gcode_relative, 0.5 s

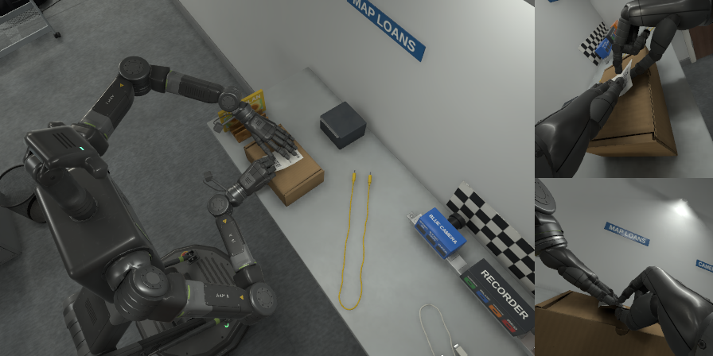R 517 -2 103, 85 23 -48, 52 -18 83, 3, tips 13 33 124, 16 56 125, 7 45 64, -10 42 56, -22 41 51. L 551 76 43, 7 -18 -98, -35 92 -19, 31, tips 55 -104 74, 27 -145 95, 3 -154 99, -18 -145 96, -40 -122 86. Base. Camera 232 -599 1185, 19 45 -87, 82 -56 -10

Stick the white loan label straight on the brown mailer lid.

T1 G91 G1 X0.4 Y-0.2 Z0.1 A0.0 B0.0 C0.0 S10.9
T1 M100 (thumb) 2.0 -3.8 1.2
T1 M100 (index) -0.1 1.2 -0.1
T1 M100 (middle) 0.1 -2.7 6.8
T1 M100 (ring) 0.1 -1.2 7.8
T1 M100 (little) 0.3 -1.6 6.7
T2 G91 G1 X-0.1 Y-7.5 Z-1.0 A-0.7 B-0.1 C0.0 S29.4
T2 M100 (thumb) 0.1 -0.3 0.0
T2 M100 (index) -0.2 1.3 1.0
T2 M100 (middle) 1.7 -0.9 -1.2
T2 M100 (ring) 0.0 -1.0 0.3
